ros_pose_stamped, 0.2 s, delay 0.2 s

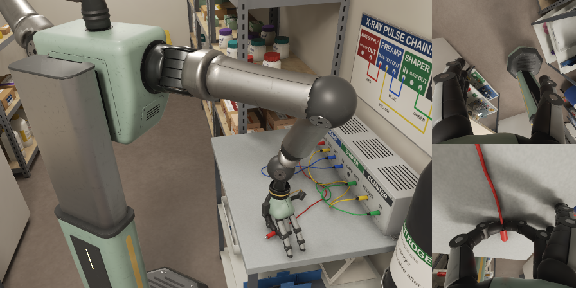R 148 -463 2, -10 -3 -99, -51 -86 8, 1, tips 0 -12 129, 23 90 139, 0 6 131, -23 87 141. L 373 357 327, 0 0 -100, 0 -100 0, 126, tips 0 76 145, 23 -74 147, 0 -74 147, -23 -74 147. Camera -592 -688 819, 73 42 -54, 47 -88 -4
right_pose: {position: {x: 0.1476, y: -0.4632, z: 0.0018}, orientation: {x: 0.963, y: -0.266, z: -0.044, w: 0.027}}
right_gripper: {position: 0.0009}
right_thumb: {thumb_x: 0.0000, thumb_y: -0.0124, thumb_z: 0.1288}
right_index: {index_x: 0.0230, index_y: 0.0896, index_z: 0.1388}
right_middle: {middle_x: 0.0000, middle_y: 0.0062, middle_z: 0.1307}
right_ring: {ring_x: -0.0230, ring_y: 0.0870, ring_z: 0.1411}
left_pose: {position: {x: 0.3726, y: 0.3569, z: 0.3271}, orientation: {x: 1.000, y: 0.000, z: -0.001, w: 0.000}}
left_gripper: {position: 0.1261}
left_thumb: {thumb_x: 0.0000, thumb_y: 0.0758, thumb_z: 0.1449}
left_index: {index_x: 0.0230, index_y: -0.0741, index_z: 0.1465}
left_middle: {middle_x: 0.0000, middle_y: -0.0741, middle_z: 0.1465}
left_ring: {ring_x: -0.0230, ring_y: -0.0741, ring_z: 0.1465}

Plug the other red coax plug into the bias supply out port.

right_pose: {position: {x: 0.1527, y: -0.4623, z: 0.0309}, orientation: {x: 0.958, y: -0.282, z: -0.044, w: 0.023}}
right_gripper: {position: 0.0000}
right_thumb: {thumb_x: 0.0000, thumb_y: -0.0074, thumb_z: 0.1261}
right_index: {index_x: 0.0230, index_y: 0.0791, index_z: 0.1443}
right_middle: {middle_x: 0.0000, middle_y: -0.0016, middle_z: 0.1260}
right_ring: {ring_x: -0.0230, ring_y: 0.0828, ring_z: 0.1431}
left_pose: {position: {x: 0.3728, y: 0.3567, z: 0.3271}, orientation: {x: 1.000, y: 0.000, z: -0.001, w: 0.001}}
